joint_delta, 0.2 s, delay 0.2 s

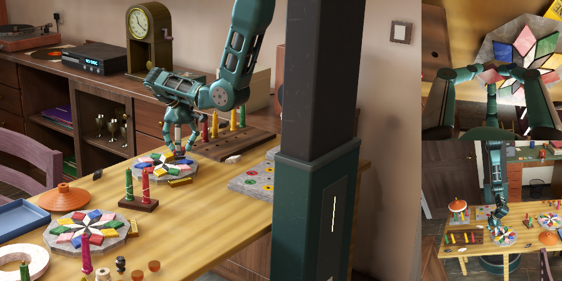R joints -5 9 86 -38 -110 -73, 403 -37 894, 0 0 -100, 36 93 0, 32, tips 0 -26 152, 18 10 151, -23 13 152. Torso joints 834. Base. Camera -837 1210 1615, 62 -69 -37, -75 -67 0

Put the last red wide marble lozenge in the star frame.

R495497486504513511485t500507498i494497497m512494495 B500500500
